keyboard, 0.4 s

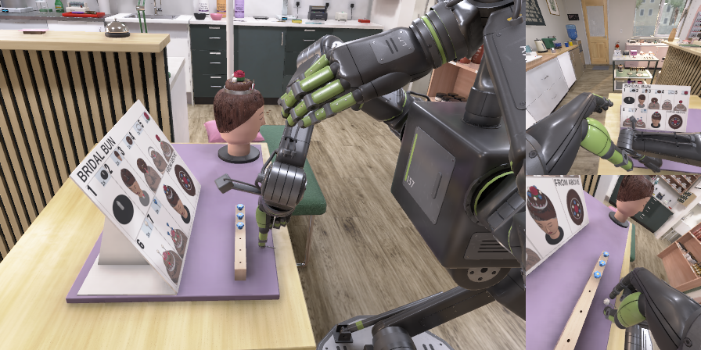R 16 490 631, -10 99 1, 6 0 100, 7, tips 15 30 124, 16 62 125, 6 44 74, -10 40 66, -21 39 59. L 89 146 487, -33 79 51, 90 10 42, 96, tips 15 12 123, 21 -106 124, 4 -106 125, -13 -107 122, -28 -104 102. Base. Camera 1285, 2 47 88, 100 -3 0

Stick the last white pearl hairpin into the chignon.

R> d1 f17 w8
